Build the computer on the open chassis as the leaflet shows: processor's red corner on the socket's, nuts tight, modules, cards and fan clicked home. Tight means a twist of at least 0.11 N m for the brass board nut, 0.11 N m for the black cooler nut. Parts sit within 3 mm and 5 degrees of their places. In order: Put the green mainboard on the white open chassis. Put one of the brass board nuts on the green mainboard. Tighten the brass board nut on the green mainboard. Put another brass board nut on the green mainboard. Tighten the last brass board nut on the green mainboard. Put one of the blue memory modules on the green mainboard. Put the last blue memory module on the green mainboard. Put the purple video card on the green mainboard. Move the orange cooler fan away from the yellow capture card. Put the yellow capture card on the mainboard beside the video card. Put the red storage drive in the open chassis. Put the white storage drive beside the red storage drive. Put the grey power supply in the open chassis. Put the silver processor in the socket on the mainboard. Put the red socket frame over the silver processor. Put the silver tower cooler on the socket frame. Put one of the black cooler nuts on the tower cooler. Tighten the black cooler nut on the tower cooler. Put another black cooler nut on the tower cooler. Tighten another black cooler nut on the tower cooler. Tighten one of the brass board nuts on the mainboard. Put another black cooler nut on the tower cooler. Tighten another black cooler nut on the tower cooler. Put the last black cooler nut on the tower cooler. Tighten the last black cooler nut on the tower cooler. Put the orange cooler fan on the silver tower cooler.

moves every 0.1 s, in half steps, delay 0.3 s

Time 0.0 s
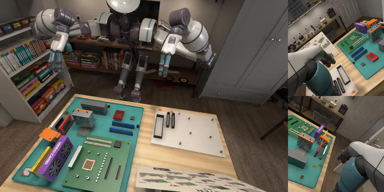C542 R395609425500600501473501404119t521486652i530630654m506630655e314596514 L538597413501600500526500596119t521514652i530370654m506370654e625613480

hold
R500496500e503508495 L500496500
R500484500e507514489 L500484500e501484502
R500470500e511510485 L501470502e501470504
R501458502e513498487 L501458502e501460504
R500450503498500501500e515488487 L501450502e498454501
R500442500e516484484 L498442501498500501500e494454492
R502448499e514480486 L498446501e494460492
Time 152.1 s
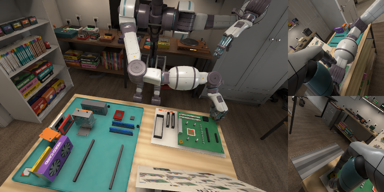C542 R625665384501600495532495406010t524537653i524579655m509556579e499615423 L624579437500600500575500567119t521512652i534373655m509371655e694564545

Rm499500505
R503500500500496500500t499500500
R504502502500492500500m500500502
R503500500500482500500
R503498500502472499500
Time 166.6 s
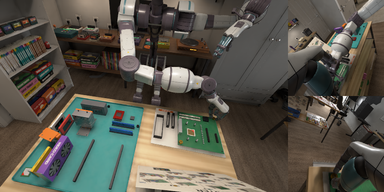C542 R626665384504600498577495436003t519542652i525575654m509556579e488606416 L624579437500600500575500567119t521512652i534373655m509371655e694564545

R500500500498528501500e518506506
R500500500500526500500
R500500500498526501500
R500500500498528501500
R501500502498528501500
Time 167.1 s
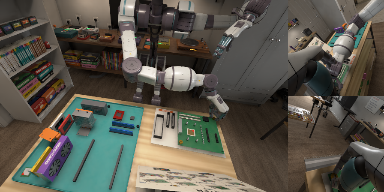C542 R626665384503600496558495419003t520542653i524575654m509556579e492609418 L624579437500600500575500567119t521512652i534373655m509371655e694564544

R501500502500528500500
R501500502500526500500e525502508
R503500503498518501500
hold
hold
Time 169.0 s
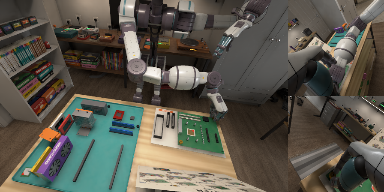C542 R624665383501600495531495405002t523543652i524574654m509556579e499612421 L624579437500600500575500567119t521512652i534373655m509371655e694564545

Rt502508498i501493498
Rt500502500i500498500
Rt500499500i500501500
hold
Rt501499500i500501500
Ri500501500
Rt501497500i500503500
Rt501497500i500504500
Ri500502500
Rt499497500i499501500m500499505
R503500500i499501500m500500507
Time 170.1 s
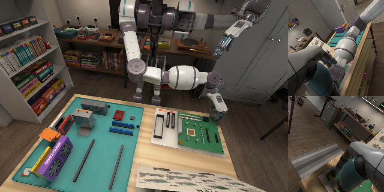C542 R624665383501600495531495405007t523539653i524577654m509556579e499612421 L624579437500600500575500567119t521512652i534373655m509371655e694564545

R507500502500494500500t498497500i499502500m500500507
R508498504500484500500m500500504
R506496501500474500500i500502500m500500503
R502496499502466499500m500500503
R499498498502464499500e468484487
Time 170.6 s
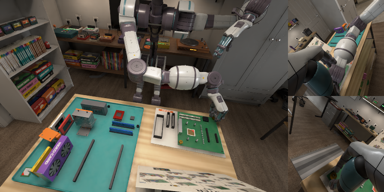C542 R625665384502600495534495406012t522535653i523580654m509555586e499612421 L624579437500600500575500567119t521512652i534373655m509371655e694564545

R499500498502464499500m500500503
R499500498502462499500m500500503
R500502500503462500500
R499500498503464500500m500500502
R500500500502464499500
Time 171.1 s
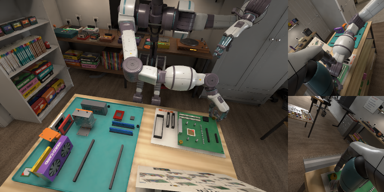C542 R626665384503600496564495424013t522535653i523582654m509555590e491608418 L624579437500600500575500567119t521512652i534373655m509371655e694564545

R500500500502462499500e484480487
R499500498502462499500
R497502497502464499500
R499500498502464499500
R500500500502464499500
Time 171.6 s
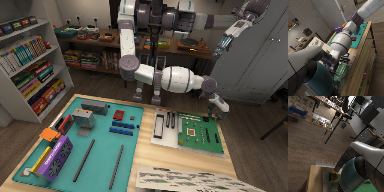C542 R626665384503600498585496447013t522535653i523582654m509555592e488604416 L624579437500600500575500567119t521512652i534373655m509371655e694564545

R502500499502464499500e505486496
R500502497502464499500
R500502497500464500500
R500504500500464500500
R500502500502468499500i500500501
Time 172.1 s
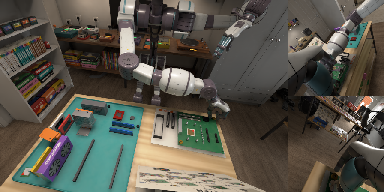C542 R626665384504600499598496479013t522535653i523582654m509555592e487601414 L624579437500600500575500567119t521512652i534373655m509371655e694564545

R500502500502480499500
hold
hold
Ri500498500
Rt500503501i500495500
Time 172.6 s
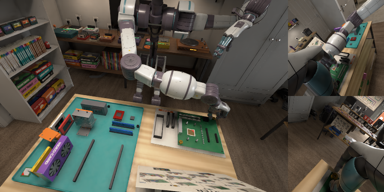C542 R626665384505600501600495505014t522535653i523582655m509555592e491602415 L624579437500600500575500567119t521512652i534373655m509371655e694564545

Rt500504501i500494500
Rt500504500i501494500
Rt500506500i501493500
Rt500506499i500498499
Rt500505500
Rt500504498i501493498
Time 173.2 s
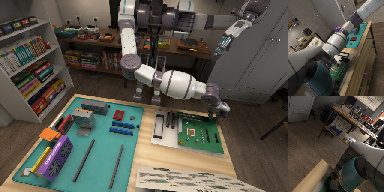C542 R626665384505600501600495504008t522538654i524577655m509555592e491602415 L624579437500600500575500567119t521512652i534373655m509371655e694564545

Rt501509497i502487497m500499497
Rt501514495i503481495m500499496
Rt501515495i503481494
Rt501515496m500500496
R497502497m500500496
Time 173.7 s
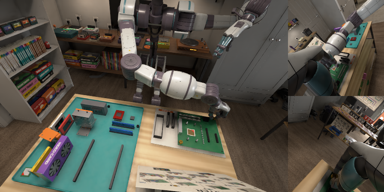C542 R626665384505600501600495504003t522541653i524575655m509554591e491602415 L624579437500600500575500567119t521512652i534373655m509371655e694564545

R497502497500508500500m500500496
R496502498500518500500m500500496e486490496
R496502498500522500500
R497502497500524500500m500500496
R497502497500524500500
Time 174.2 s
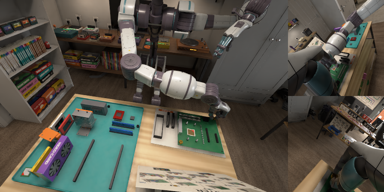C542 R626665384505600501600495500003t521541653i524574655m509554585e491602415 L624579437500600500575500567119t521512652i534373655m509371655e694564545

R497502497497524500500
R497502497497524500500t504515496m500501498
R496502495500526500500e491526508
R496502495500522500500
R496502495500514500500
